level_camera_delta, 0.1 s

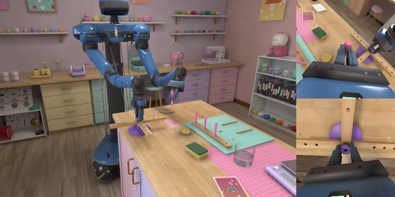R -58 504 1107, 0 100 1, 57 0 -82, 29. L 142 387 1119, -33 55 -77, -92 0 40, 12. Base. Camera 594, 0 33 95, 100 1 0

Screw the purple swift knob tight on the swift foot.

R500500498499558500472 L501501499500500500488 B500500500
